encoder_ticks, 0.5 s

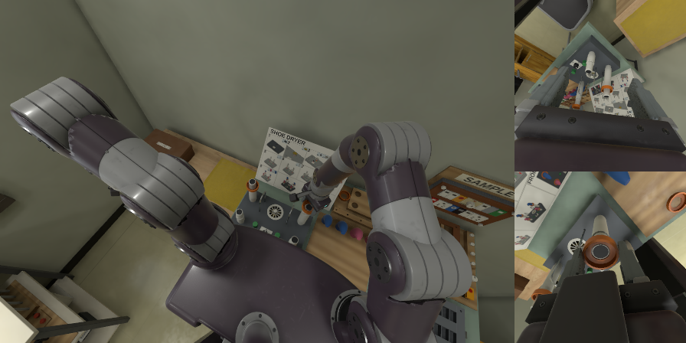R joints -30 36 24 105 0 14 67, 363 -11 247, 1 0 -100, -59 -81 0, 55. L joints 85 11 39 103 22 50 -157, 145 436 353, 25 -37 -90, 82 57 -1, 94. Torso joints 905. Base. Camera 3 34 987, 47 24 -85, 45 -89 0
1704,2460,2324,3248,2044,2205,2808,55,3016,2179,2487,3221,2293,2616,257,94,905,0,0,2048

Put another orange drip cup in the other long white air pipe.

1704,2482,2332,3234,2044,2187,2809,45,3016,2179,2487,3221,2293,2616,257,94,905,0,0,2048
